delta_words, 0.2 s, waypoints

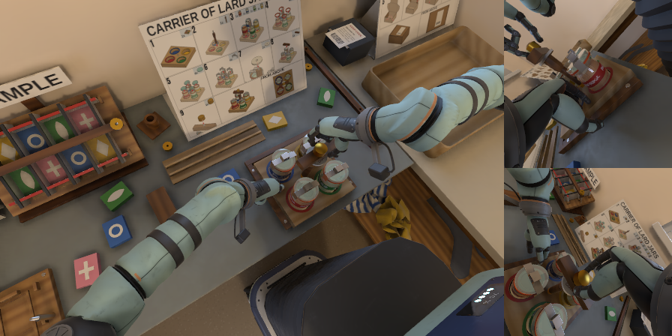R 176 476 265, 1 100 0, -80 1 60, 19, tips 13 17 105, 13 61 105, 6 37 53. L 82 625 206, 19 97 12, -83 23 -51, 22, tips 13 -15 104, 13 -64 105, 6 -36 62. Base. Camera 656, 5 91 41, 100 -6 0

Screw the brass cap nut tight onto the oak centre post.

R left 1 away 2 ccw 25 open 1t500500500i500500500m500500500 L left 1 down 6 tipleft 1 close 1t500500500i501502501m500500500 B500500500
